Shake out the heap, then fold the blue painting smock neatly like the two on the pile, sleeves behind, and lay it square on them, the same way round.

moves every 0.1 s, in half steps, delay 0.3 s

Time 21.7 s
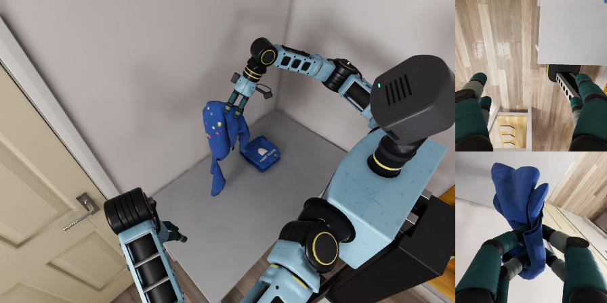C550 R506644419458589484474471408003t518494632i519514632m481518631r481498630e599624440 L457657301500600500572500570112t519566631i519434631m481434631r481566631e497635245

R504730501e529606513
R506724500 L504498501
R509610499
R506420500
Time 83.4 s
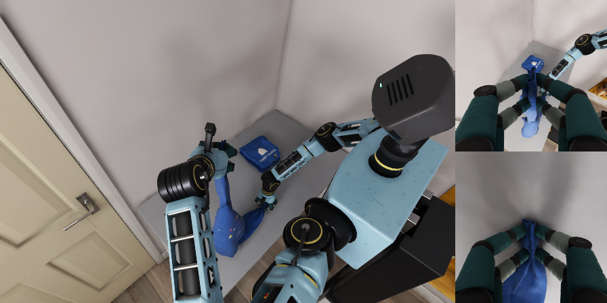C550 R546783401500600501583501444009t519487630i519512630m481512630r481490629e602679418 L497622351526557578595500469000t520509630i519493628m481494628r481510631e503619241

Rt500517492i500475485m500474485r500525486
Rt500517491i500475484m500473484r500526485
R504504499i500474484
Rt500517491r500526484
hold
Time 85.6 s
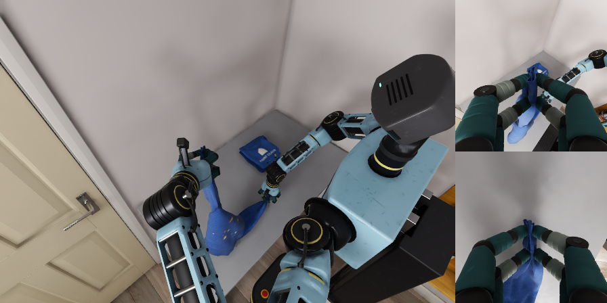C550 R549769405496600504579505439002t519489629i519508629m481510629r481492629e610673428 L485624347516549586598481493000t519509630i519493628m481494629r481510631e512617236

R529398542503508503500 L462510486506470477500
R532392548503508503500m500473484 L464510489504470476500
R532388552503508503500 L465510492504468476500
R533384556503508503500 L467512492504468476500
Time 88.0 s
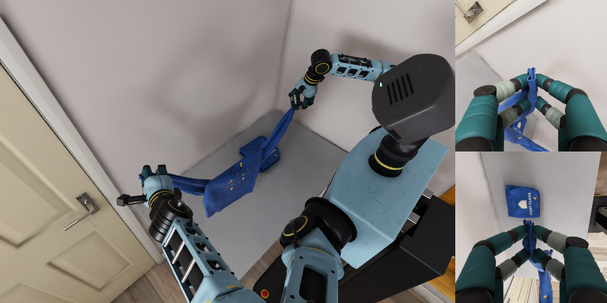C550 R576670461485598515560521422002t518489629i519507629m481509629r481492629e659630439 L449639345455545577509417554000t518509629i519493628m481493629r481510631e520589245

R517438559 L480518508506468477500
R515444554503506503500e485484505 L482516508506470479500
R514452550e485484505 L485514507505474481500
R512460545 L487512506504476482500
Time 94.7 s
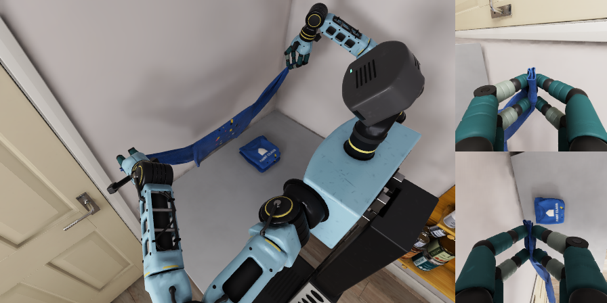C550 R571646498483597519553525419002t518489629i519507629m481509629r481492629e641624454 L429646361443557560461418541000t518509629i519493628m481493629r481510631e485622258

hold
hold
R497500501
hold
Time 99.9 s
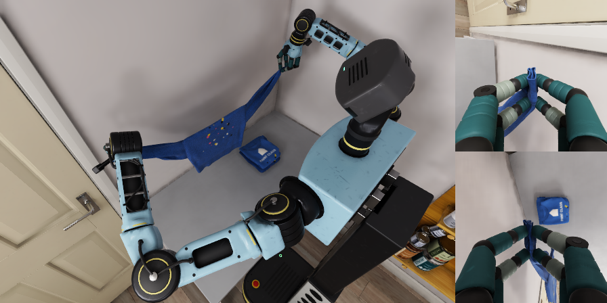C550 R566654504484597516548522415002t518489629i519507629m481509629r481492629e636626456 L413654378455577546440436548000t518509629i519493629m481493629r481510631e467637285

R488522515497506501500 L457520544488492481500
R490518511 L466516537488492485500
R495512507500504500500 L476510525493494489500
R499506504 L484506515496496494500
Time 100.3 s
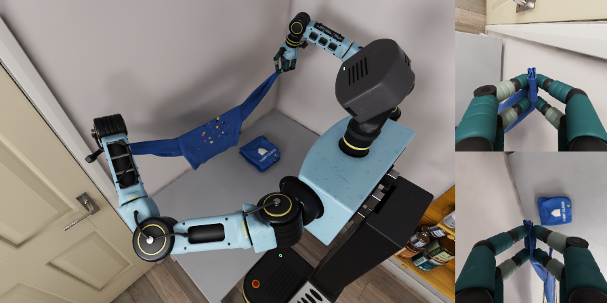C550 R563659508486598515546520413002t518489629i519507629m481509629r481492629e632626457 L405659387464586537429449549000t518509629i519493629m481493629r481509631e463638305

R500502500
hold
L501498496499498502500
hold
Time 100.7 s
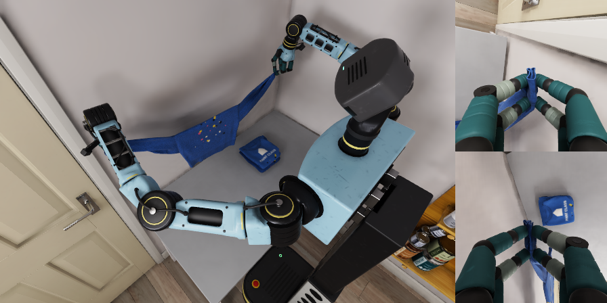C550 R561662510486598515544520412002t518489629i519507629m481509629r481492629e630627458 L400662393471591531424459550000t518509629i519493629m481493629r481509631e463635319

hold
hold
hold
hold
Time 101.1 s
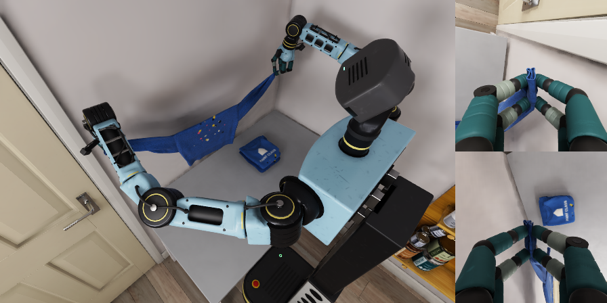C550 R561662510486598515544520412002t518489629i519507629m481509629r481492629e630627458 L399662393471591530423459549000t518509629i519493629m481493629r481509631e463635320

hold
R504602495 L502604494
R505690493e518552496 L502692494
R507688492 L505688493e510574478
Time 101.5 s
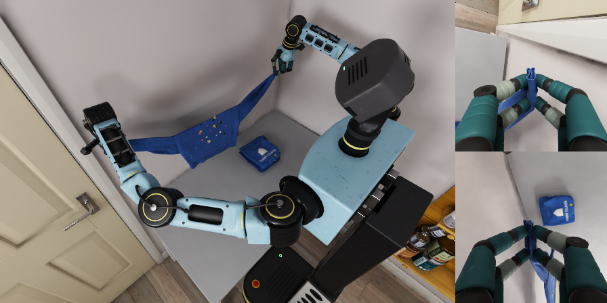C550 R561662510486598515544520412002t518489629i519507629m481509629r481492629e630627458 L399662393470591530424459549000t518509629i519493629m481493629r481509631e463635320

R506592494 L504592495e503530491
R506432496 L504432495
R506316496 L505316493
R506318494 L507316492
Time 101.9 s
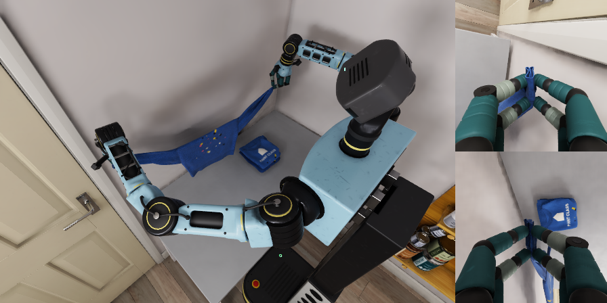C550 R561684510486598515544520412002t518489629i519507629m481509629r481492629e632633457 L399684393471591530423459550000t518509629i519493629m481493629r481509631e464644317

R505406493 L506406494
R501566498 L503566499
R497682501 L497682503
R498680499 L497680501
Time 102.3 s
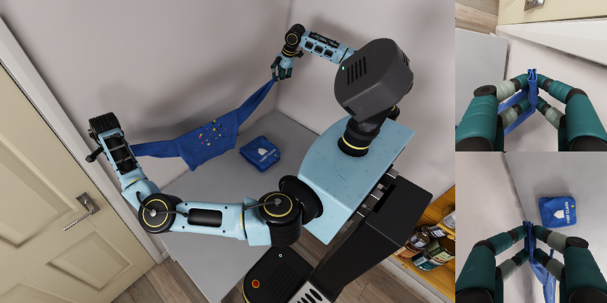C550 R562666509485598516544521412002t518489629i519507629m481509629r481492629e632628457 L399666392470590530424458549000t518509629i519493629m481493629r481509631e463637318

R501590496 L501592498
R504430495e497474503 L505430493502500501500m500526483
R507314492 L508314490
R507316492 L508316490
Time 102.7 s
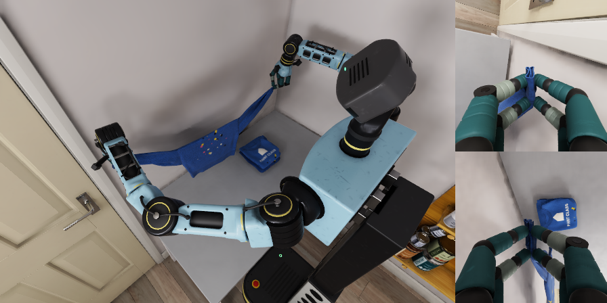C550 R561684510486598515544519412002t518489629i519507629m481509629r481492629e632634457 L399684393471591530423459550000t518509629i519493629m481493629r481509631e464644317

R506388494 L506388494
R501462498498500499500
R497492503
hold
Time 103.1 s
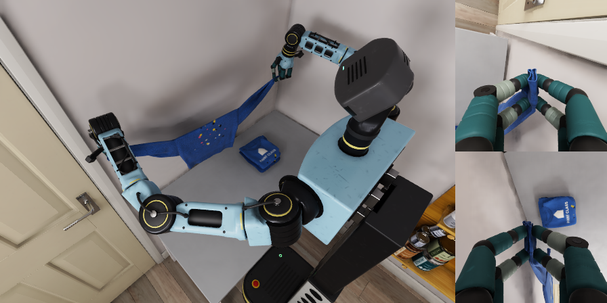C550 R562666509485598516543521412002t518489629i519507629m481509629r481492629e632628457 L399666392470590531424458549000t518509629i519493629m481493629r481509631e463637318

hold
hold
hold
hold
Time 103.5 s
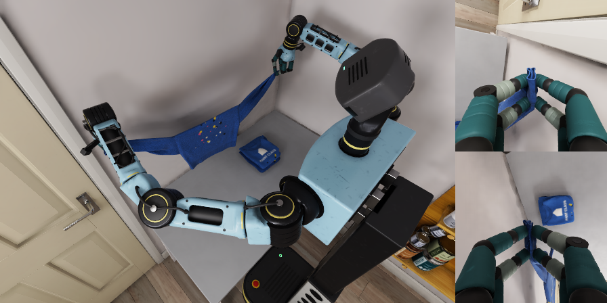C550 R561662510486598515544519412002t518490629i519507629m481509629r481492629e630627458 L399662393471591530423459549000t518509629i519493629m481493629r481509631e463635320

hold
hold
L501498498
hold
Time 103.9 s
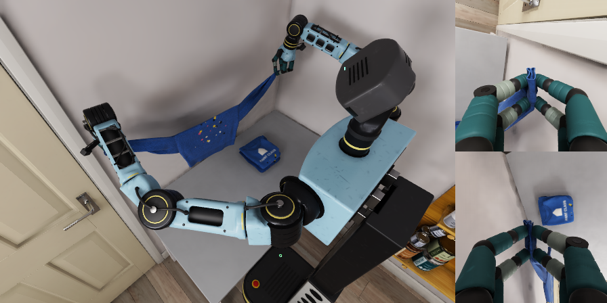C550 R562661509486598515544520412002t518490629i519507629m481509629r481492629e631627458 L400662392471591531424459549000t518509629i519493629m481493629r481509631e463635319

hold
R506496496 L504496495
L504496495
hold
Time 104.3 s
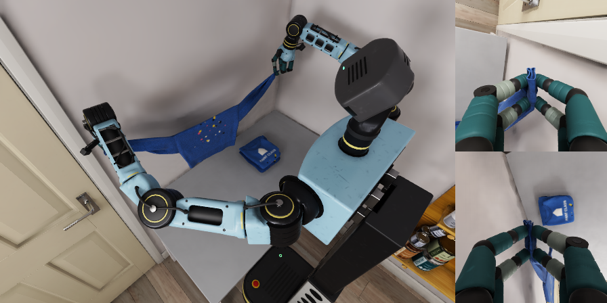C550 R561662510486598515544520412002t518490629i519507629m481509629r481492629e630627458 L399662392471591530424459549000t518509629i519493629m481493629r481509631e463635319

hold
hold
hold
hold
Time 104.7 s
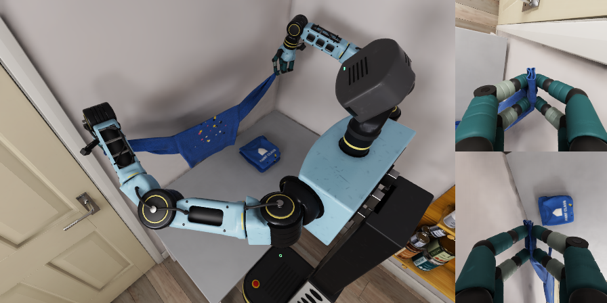C550 R562661509486598515544520412002t518490629i519507629m481509629r481492629e631627458 L400661392471591530424459549000t518509629i519493629m481493629r481509631e463635319

hold
hold
hold
hold
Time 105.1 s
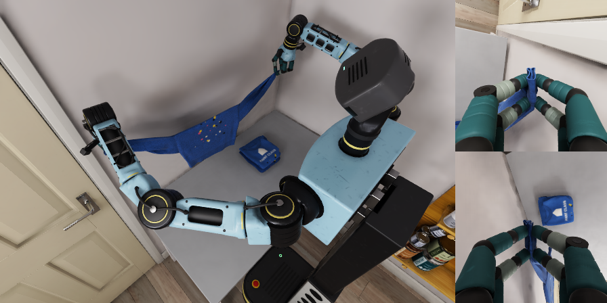C550 R562661509486598515544520412002t518490629i519507629m481509629r481492629e631627458 L400661392471591530424459549000t518509629i519493629m481493629r481509631e463635319

hold
hold
hold
hold
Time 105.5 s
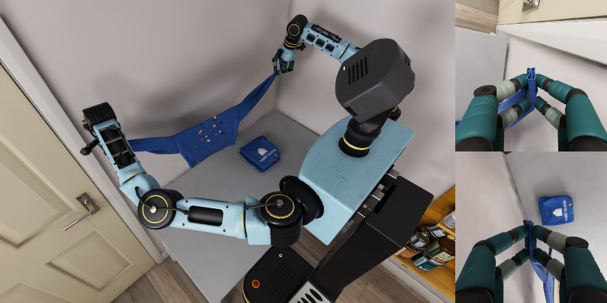C550 R562661509486598515544520412002t518490629i519507629m481509629r481492629e631627458 L400661392471591530424459549000t518509629i519493629m481493629r481509631e463635319

R501502496 L503502497
R501506498 L503508497
R503516499 L503516497
R503524499 L501524496
R503536497 L501534496
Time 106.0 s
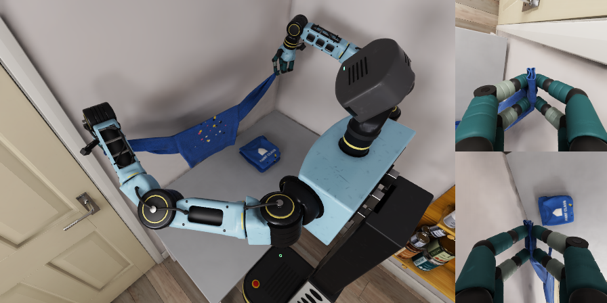C550 R562661509486598515544520412002t518490629i519507629m481509629r481492629e631627458 L400661392471591530424459549000t518509629i519493629m481493629r481509631e463635319

R503544497 L501544496
R504552499 L501554496
R504560499 L503560497
R503562499 L503562499e503522497
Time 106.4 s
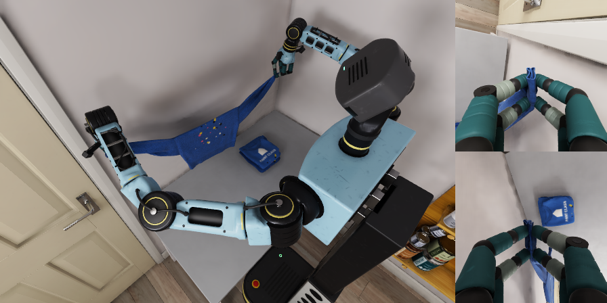C550 R562665509486598515544520412002t518490629i519507629m481509629r481492629e631628458 L400665392471591530424459549000t518509629i519493629m481493629r481509631e463637318

R503562499 L501564496e501516496
R503562497 L501562496e503518499
R503560497 L502562494
R503560497 L501560496
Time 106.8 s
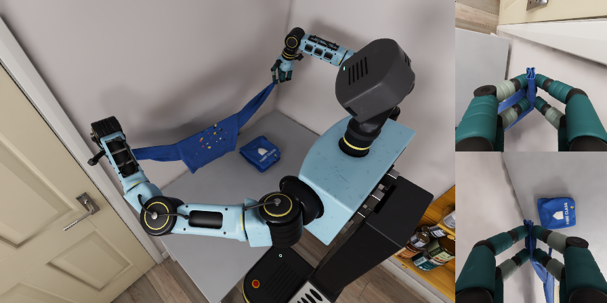C550 R562675510486598515544520412002t518490629i519507629m481509629r481492629e633631457 L400675392471591530424459549000t518509629i519493629m481493629r481509631e464641317

R503558497 L501558496
R503556499 L501556496
R503556497e493508502 L502556494
R505556493e496510501 L503556491
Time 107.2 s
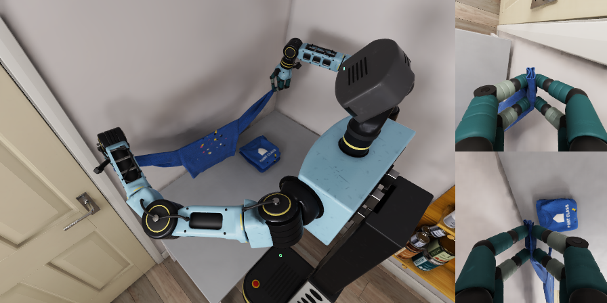C550 R562686510486598515544519412002t518490629i519507629m481509629r481492629e633635457 L399686392471591530423459549000t518509629i519493629m481493629r481509631e464645316

R509554486 L507556486
R516552478 L514552478
R523552472 L520550469
R527550465 L526550463
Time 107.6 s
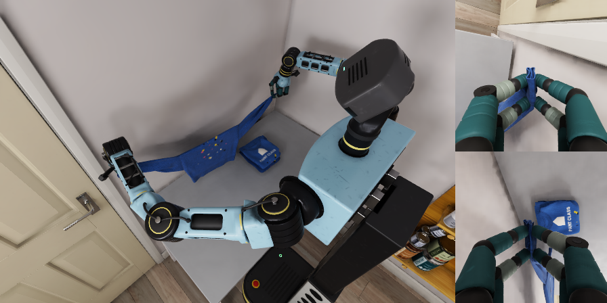C550 R562696510486598515544519412002t518490629i519507629m481509629r481492629e633636457 L399696392471591530424459549000t518509629i519493629m481493629r481509631e465648315

R531550460 L528550457
R532548458 L531550456
R533548456 L531550456
R532548458 L530548458499502497500
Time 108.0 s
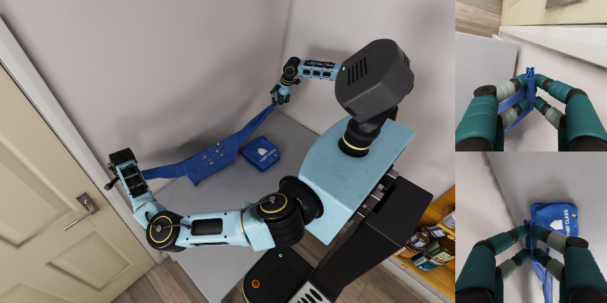C550 R565705506486598515544520412002t518490629i519507629m481509629r481492629e637639455 L402705388470591530424458549000t518509629i519493629m481493629r481509631e466652310

R531548460498500499500 L529548460
R531548462 L528548459497502497500
R529548461499498497500 L528548459496502494500
R532548458497498497500 L528546457494504494500
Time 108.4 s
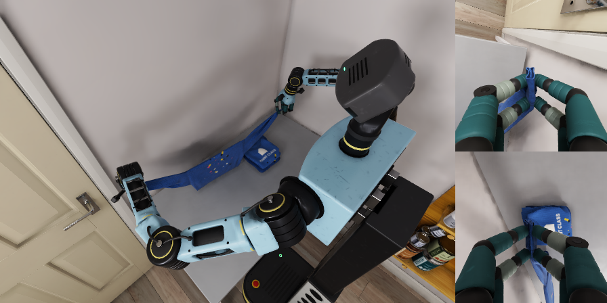C550 R570713499486598515544520412002t518490629i519507629m481509629r481492629e643640453 L407714381470591530424458549000t518509629i519493629m481493629r481509631e467655301

R533546456 L530546458494504494500
R535546457496498499500 L531546456493504495500
R535546455 L533546455495504496500
R535546455499496497500 L534546453495504496500
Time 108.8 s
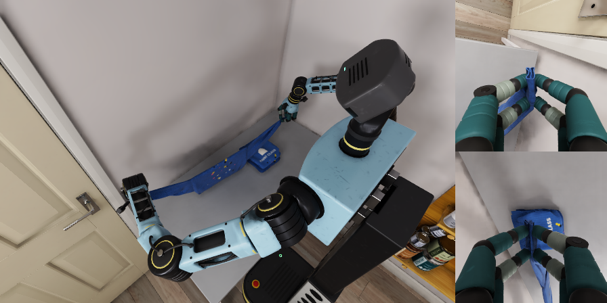C550 R575722493487598514545519412002t518490629i519507629m481509629r481492629e646640451 L411722374473592529424461552000t518509629i519493629m481493629r481509630e469656296

R536546453 L534548453494502494500
R537546451497498497500 L533548450494502494500
R537546451497498497500 L534546453493502495500
R538546454 L535544451493504495500
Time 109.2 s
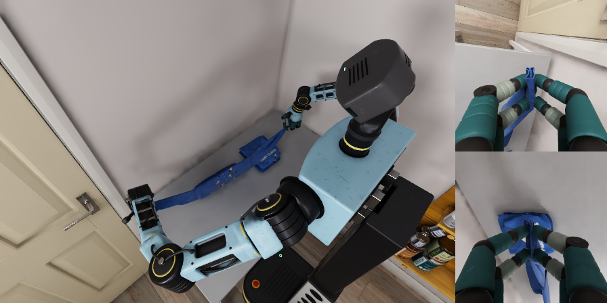C550 R581730486487598513546517413002t518490629i519507629m481509629r481492629e650641449 L416730367476593526424465555000t518509629i519492629m481493629r481509630e470656290

R538546452499498497500 L535544451493504495500
R537544451498498499500 L535544451496504494500
R537544451496498499500 L535544451495502496500
R537544451496498499500 L535544451495502496500
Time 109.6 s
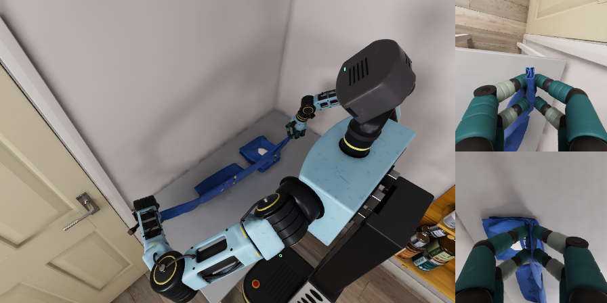C550 R587738478489599512548515413002t518490629i519507629m481509629r481492629e652641448 L422738359479595523424469557000t518509629i519492629m481493629r481509630e472656286

R536544453497498497500 L534544453493504495500
R534544453 L533544455494504494500
R534542453499498497500 L535542455494504494500
R531540454499498497500 L535542455493502495500
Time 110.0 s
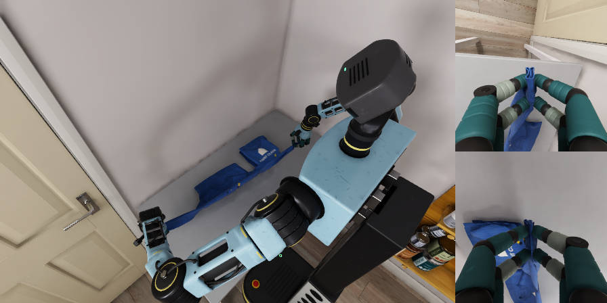C550 R593746470490599510549514414002t518490629i519507629m481509629r481492629e654642446 L428746350482596521424473559000t518509629i519492629m481493629r481509630e473656282

R531540454497496497500 L533540456493504495500
R531540456 L533540456493504495500
R530540458 L530538458493504495500
R528540457498498499500 L531538462495502496500
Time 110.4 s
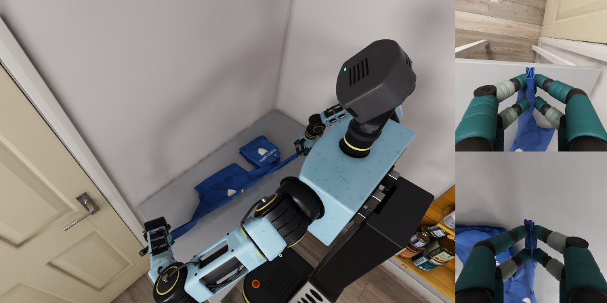C550 R598753462491599509550512414002t518490629i519507629m481509629r481492629e655644445 L433753343485597517425477562000t518509629i519492629m481493629r481509630e475656279

R525538460499498497500 L530538464495502496500
R524536462497498497500 L529536466495502496500
R524536464497498497500e489516502 L529536468493504495500
R518534466 L526534469493504495500
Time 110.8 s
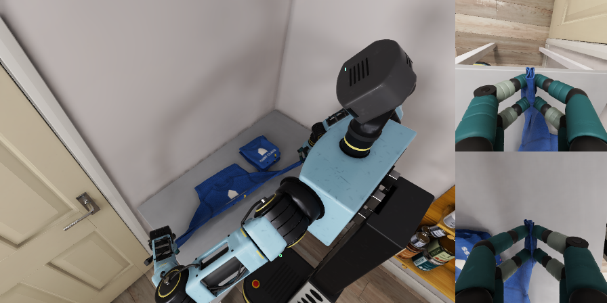C550 R603760455492599508551511415002t518490629i519507629m481509629r481492629e655646445 L438760336488598514426481564000t518509629i519492629m481493629r481509630e476657278

R516532467499498497500 L525534473493504495500
R515532471499498497500 L523532476495502496500
R513530471499498497500 L525530479495502496500
R511530470499498497500 L526528482493504495500
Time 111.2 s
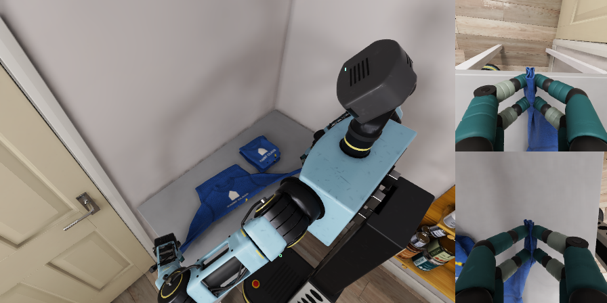C550 R607767449494600506553509415002t518490629i519507629m481509629r481492629e654649445 L443767330490599511426486566000t518509629i519492629m481493629r481509630e477659278

R508528471499498497500 L525528483493504495500
R507526475497498497500 L524526487495504496500
R504522478 L520522490495502496500
R504518482498498499500 L517516493
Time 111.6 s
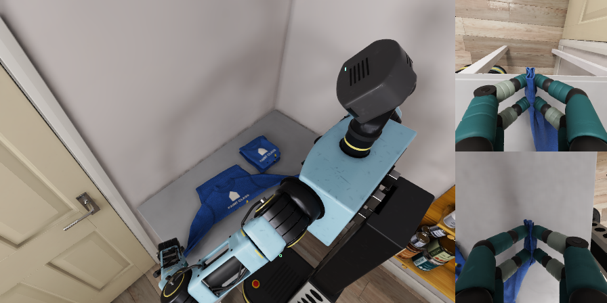C550 R608772444495600505554507416002t518490629i519507629m481509629r481492629e652652445 L447772327493599508427489568000t518508629i519492629m481493629r481509630e478661278

R504514484 L513514494497502497500
R502510488 L510510495
L508506496
R501502496 L505502498498500499500
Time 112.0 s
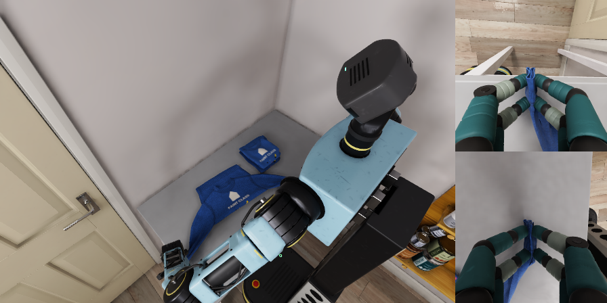C550 R609776440496600504555505416002t518490629i519507629m481509629r481492629e650656444 L450776325495600505428493569000t518508629i519492629m481493629r481509630e479663279

hold
hold
hold
hold
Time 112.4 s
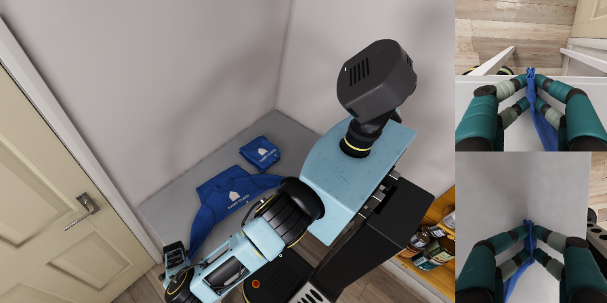C550 R609778439496600504555505417002t518490629i519507629m481509629r481492629e650657444 L452778325496600504429495570000t518508629i519492629m481493629r481509630e479664280

hold
R500500500 L500500500
L499502502
hold
R500500500
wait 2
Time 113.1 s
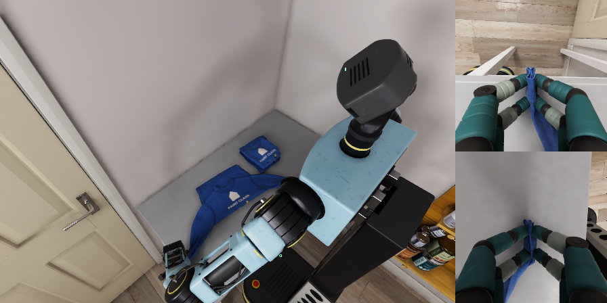C550 R609778439496600504555505417002t518490629i519507629m481509629r481492629e650657444 L451778325497600504429495570000t518508629i519492629m481493629r481509630e479665280

R503500499
L503498499
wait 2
Re503502503 Le493498495
R501498498e507504505 Le492502493
Re511506504 L500498500e491504488
Re515508501 Le495506485
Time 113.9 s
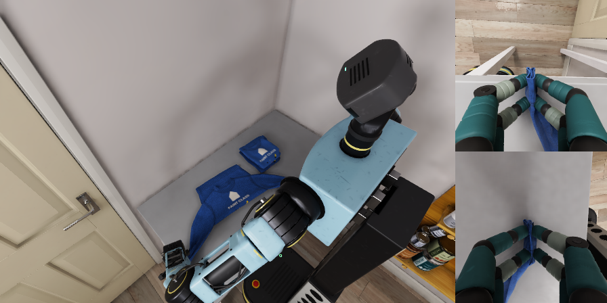C550 R609778439496600504555505417002t518490629i519507629m481509629r481492629e649657444 L451778325497600504428495570000t518508629i519492629m481493629r481509630e479665280

Re515510499 Le495508485
R502498501e517510500 L503498499e495510483
Re520512499 Le494512481
Re522514497 Le494514481
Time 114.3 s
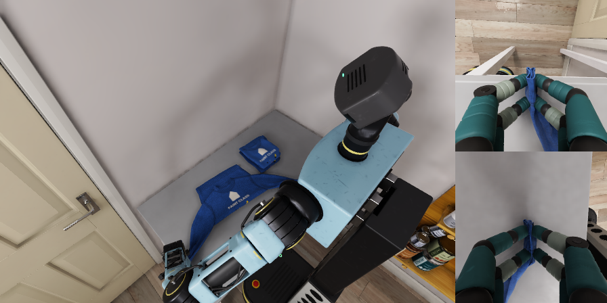C550 R609778439496600504555505417002t518490629i519507629m481509629r481492629e651658445 L451778325496600504428495570000t518508629i519492629m481493629r481509630e478665279

Re523516495 Le494514481
Re524518494 Le497514480
R501500498498498499500e524518492 Le497516480
Re525520490 Le499518480
